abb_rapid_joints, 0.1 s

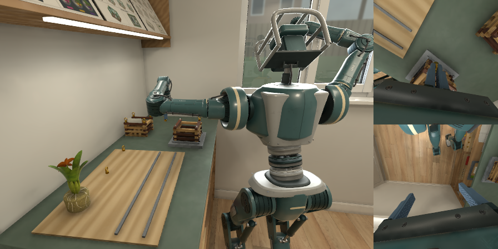R joints 161 39 -113 98 -34 109 -123, 302 -183 457, 0 0 -100, 0 100 0, 110. L joints 93 77 -81 89 -90 102 110, 427 490 180, 0 0 -100, 99 15 0, 5. Torso joints 384. Base. Camera -757 493 550, 94 -10 -34, -12 -99 -2
T_ROB_R: MoveAbsJ [160.8,39.1,-112.7,97.9,-34.3,108.6,-123.0], vmax, fine, tool0;
T_ROB_R: g_MoveTo 110.0;
T_ROB_L: MoveAbsJ [92.7,77.4,-80.8,88.8,-89.8,102.1,110.0], vmax, fine, tool0;
T_ROB_L: g_MoveTo 4.7;
Set_torso [383.8];
Set_base [0.0,0.0,0.0];

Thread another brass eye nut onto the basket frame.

T_ROB_R: MoveAbsJ [160.8,39.1,-112.7,97.7,-34.3,108.7,-123.1], vmax, fine, tool0;
T_ROB_L: MoveAbsJ [96.5,68.7,-85.9,83.6,-89.0,100.1,129.5], vmax, fine, tool0;
T_ROB_L: g_MoveTo 0.0;
Set_base [0.1,0.0,0.0];
